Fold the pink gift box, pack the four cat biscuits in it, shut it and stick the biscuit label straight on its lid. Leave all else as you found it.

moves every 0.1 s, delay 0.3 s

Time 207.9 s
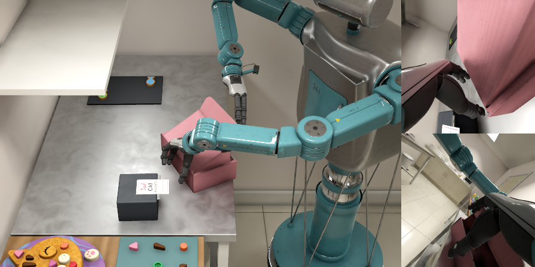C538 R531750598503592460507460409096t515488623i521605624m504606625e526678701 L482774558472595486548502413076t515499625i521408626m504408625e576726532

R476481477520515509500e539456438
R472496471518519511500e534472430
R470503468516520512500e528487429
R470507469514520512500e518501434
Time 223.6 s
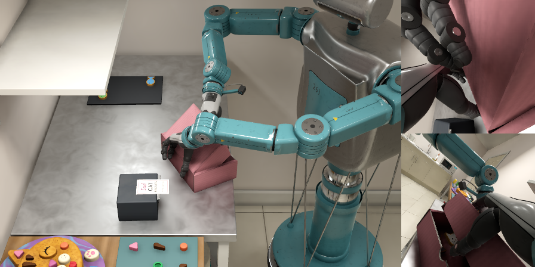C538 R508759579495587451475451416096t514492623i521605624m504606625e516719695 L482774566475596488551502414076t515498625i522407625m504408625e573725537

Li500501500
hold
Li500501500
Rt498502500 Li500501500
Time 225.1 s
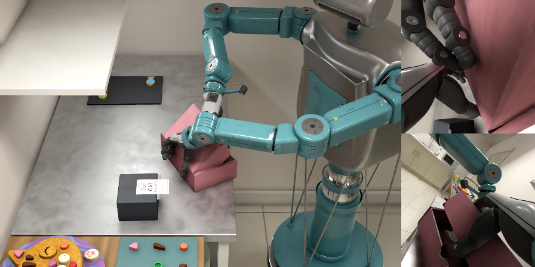C538 R509760580488593465474462411096t516492623i521608623m504606625e515714691 L482774566475596488551502414075t515498624i521408625m504408625e573725537

R502507497513503505500i502493503
R502508498511502503500i502490504 Li501500500
R502509499511502501500t496504501i503488505
R503509500512502499500i503487506
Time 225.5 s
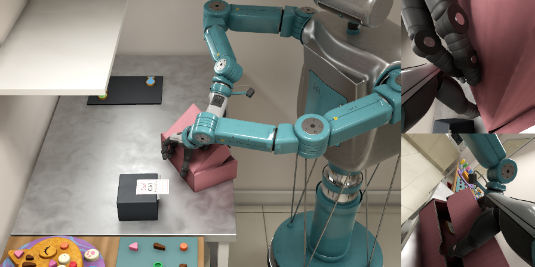C538 R509761579477595481472475407096t517490623i519614621m504607625e514709682 L482774566475596488551502414075t515498624i521408626m504408625e573725537

R504508500513501499500i503487505e501486480
R505506501512501499500e502485481
R505505502511502498500t497503500i500490503
R505505502512502499500
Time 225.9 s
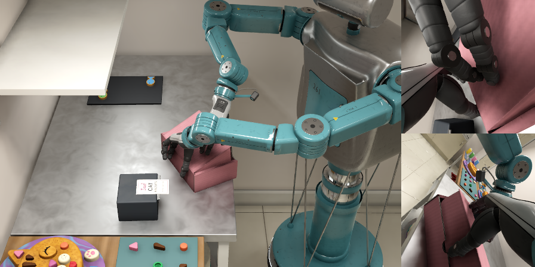C538 R510764579476597497469490405096t515491623i522607624m504606625e514705675 L482774566475596488551502414076t515498624i521407625m504408625e573726537

R504507502512501500500 Li500501500
R503506501510501500500t499501500i500495502
R502505500508501500500t502497500 Li499500500
R501504500507501501500t502495500i500498500
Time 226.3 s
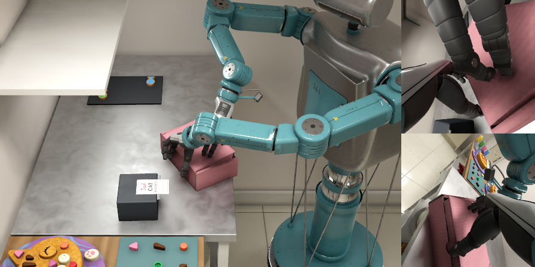C538 R512765580476596511467502406096t513493623i522602625m504606625e515700667 L482774566475596488551502414075t515498624i522408626m504408625e573725537

R500505500506500501500t502496500i500499500
Rt501498500i500501500
R500505502502500500500i500503499
Ri500504499
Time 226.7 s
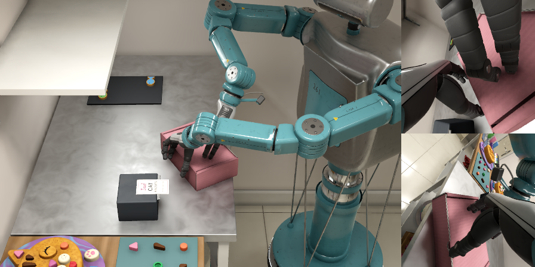C538 R512765580474595520466510407096t514488623i521600626m504606625e516699663 L482774566475596488551502414076t515498624i521407625m504408625e573725537

R499505501i501504499
R498501501t500503501i501499500m500496500 L500496498500499500500t500497500i500503500m500503500
R497487503501500499500t500508501i501493500m500490500 L501479492502497501500t500492500i500508500m500509500
R493473507501497498500t500511501i500488500m500487500 L504462484505493504500t500489500i500511500m500512500e512484471
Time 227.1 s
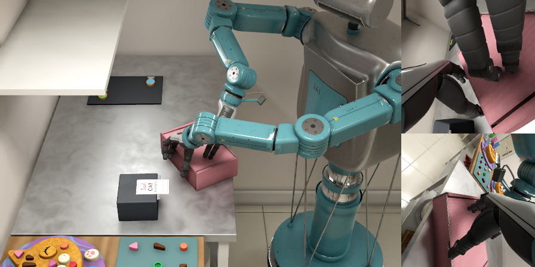C538 R512765581473594520466510407096t515488623i521602625m504606625e516699663 L482774566475596488551502414076t515498624i521407625m504408625e573725537

R484473514499489495500t500511500i500489499m500487500 L511456477508487507500t500489500i500511500m500512500
R472482521497481491500t500511500i500489500m500487500 L515462473512482510500t500491500i500505500m500505500
R465491523496477490500t500512500i500487500m500488500 L510476472514479511500t500497500i500505500m500504500
R463495523496476490500t500513500i500487500m500488500 L505490473515478512500t500498500
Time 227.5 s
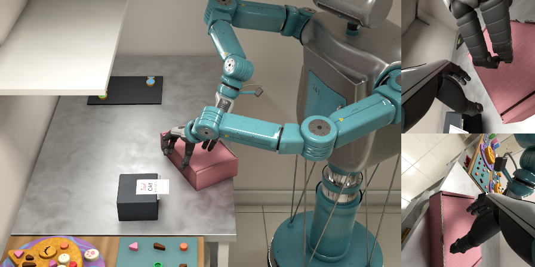C538 R509757584475595519473512404078t515499624i521591625m504593625e516696669 L484761560471595491559511420054t515488625i521418626m504420625e579720525

R463497522496476491500t500512500i500488500m500488500 L502499475516477513500t500499500
R464497522495476491500t500511500i500488500m500488500 L501504477516477513500t501490499i500507499m500504499
R468497520496477492500t500510500i500493500m500489500 L500506479516478513500t500498500i500502500m500501500
R472497517496480493500t500510500i500495500m500495500e498510487 L499506479516478513500t500501500i500499500m500499500
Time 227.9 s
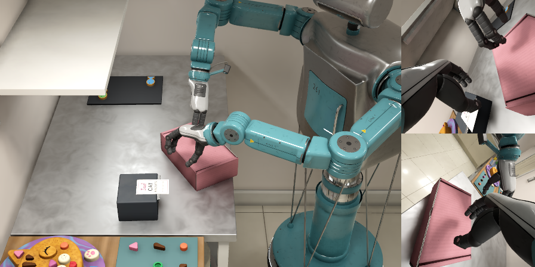C538 R494754593486599506508507401048t515514624i521576625m504578625e514704683 L487754548455589498577538448046t515484625i521423626m504423625e593723511

R480498511498486495500t500501500i500499500m500501500 L499506479514479512500
R488499507499492497500t501506499i500493499m500497500 L499505481512481510500m500499500
R495500504499496499500t500502500i500498500m500498500 L499504486509486507500
Rt501506499i500497499 L499503491505491505500
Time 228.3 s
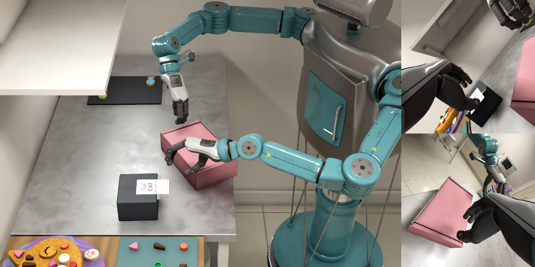C538 R482753600496600498536499407029t515524625i521568625m504569625e514709679 L486756540439579501578560484043t515482624i521424625m504424625e602740510

Rt501514497i499492498m500496499
Rt500502500i500499500m500499500
Rt500506498i500497499m500497499 L500500500500499500500
Rt499493502i500506502m500502501 L500501500
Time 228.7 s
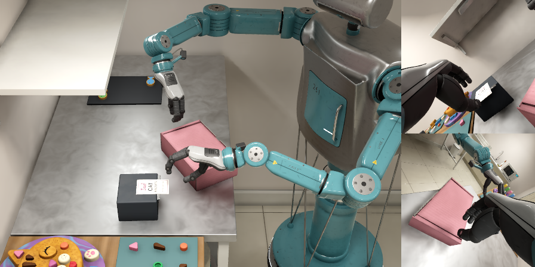C538 R481753601497600497539498408019t516531623i521562624m504566625e513710678 L486757535433574499574567501044t515483624i521424625m504424625e604750514

Ri500505501
hold
Lt500499500
L498505500500500504500t500495500i500505500m500505500
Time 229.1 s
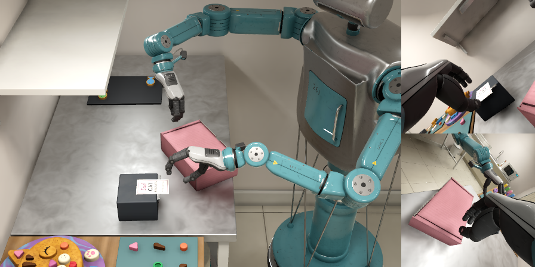C538 R481753601497600497539498408020t515530624i521564625m504566625e513710678 L486757535433574498574567502044t515483624i521424625m504424625e604751514

L496513501500500510500
L494520501500500514500t500495500i500505500m500505500
L493523501500499516500t500496500i500505500m500505500
L489521501500499514500t500496500i500505500m500505500
